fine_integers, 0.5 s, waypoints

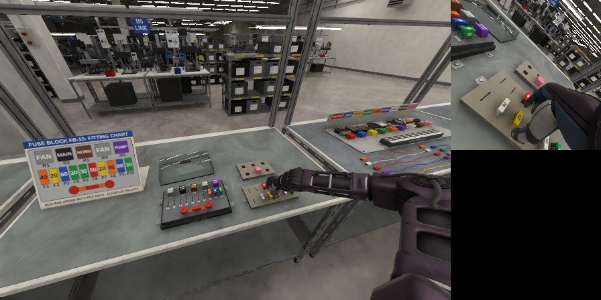R 509 -330 55, 0 0 -100, 100 1 0, 26, tips 13 12 104, 13 66 105, 5 37 62, -9 34 55, -18 33 50. Base. Head -14 35. Camera 135 -26 602, 79 -20 -58, -25 -97 0
50868,-33030,5542,-22146,-22276,29,2641,1261,1247,10435,1301,6647,10536,474,3650,6246,-870,3418,5515,-1811,3263,4997,0,0,0,-2510,6189

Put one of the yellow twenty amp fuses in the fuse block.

50917,-33002,3891,-22167,-22280,41,2658,1253,1274,10433,1306,6628,10535,471,3652,6257,-874,3421,5493,-1728,3271,4963,41,19,4,-2529,6194
